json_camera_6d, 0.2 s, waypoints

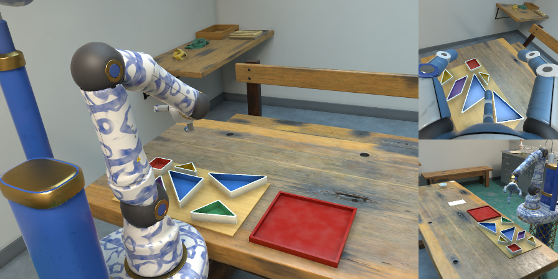R -100 -93 1218, -26 -2 97, 96 4 26, 115, tips 0 -67 147, 56 33 147, -56 33 147. Base. Camera 790, -9 -89 -44
{"arm": {"position": [-0.100, -0.093, 1.218], "rotation": [0.048, -0.999, -0.012, 0.964, 0.043, 0.262], "gripper": 0.115, "thumb": [0.000, -0.067, 0.147], "index": [0.056, 0.033, 0.147], "middle": [-0.056, 0.033, 0.147]}, "base": [0.000, 0.000, 0.000]}

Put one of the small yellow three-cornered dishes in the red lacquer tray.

{"arm": {"position": [-0.089, -0.067, 1.258], "rotation": [0.040, -0.996, 0.082, 0.977, 0.056, 0.204], "gripper": 0.098, "thumb": [0.000, -0.061, 0.147], "index": [0.046, 0.027, 0.147], "middle": [-0.046, 0.027, 0.147]}, "base": [0.000, 0.000, 0.000]}
